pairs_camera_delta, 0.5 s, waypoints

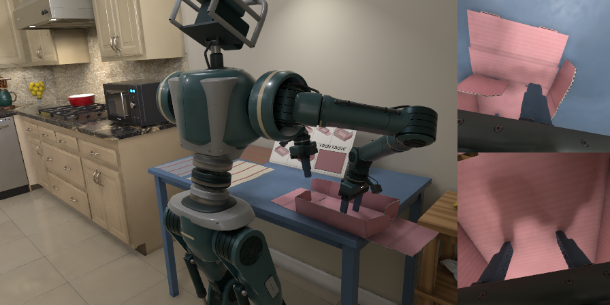R 416 204 1218, -4 92 40, -77 22 -60, 69. L 309 84 1380, 19 98 10, 77 -22 60, 0. Base. Camera 1374, -7 -96 -28

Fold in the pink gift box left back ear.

R: position x=+0 y=+9 z=+1 rotation rx=-0.1 ry=+0.0 rz=+0.3 grip=+1 | L: position x=+65 y=-11 z=+54 rotation rx=+0.0 ry=+0.0 rz=+0.1 | base forward=+0 left=+0 turn_left=+0.0
